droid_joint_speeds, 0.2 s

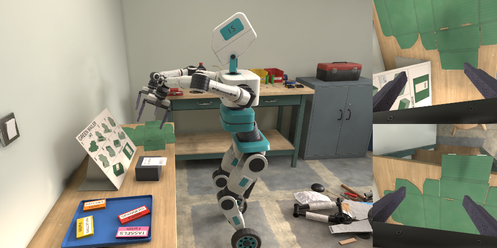R joints 97 39 -96 68 -80 68 -61, 652 -236 111, 30 24 -92, -95 7 -29, 128. L joints 116 29 -113 93 90 -70 -21, 583 146 156, 40 4 -91, -91 -9 -41, 128. Torso joints 334. Base. Camera 399 1593 698, -2 -93 -36, -100 3 -3

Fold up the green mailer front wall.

[0.29, -0.28, -0.44, -0.16, -0.12, -0.11, -0.11, 0.00, 0.00, 0.00, 0.00, -0.01, 0.00, 0.00, -0.01, 0.00, -0.001, 0.000, 0.000, 0.00]
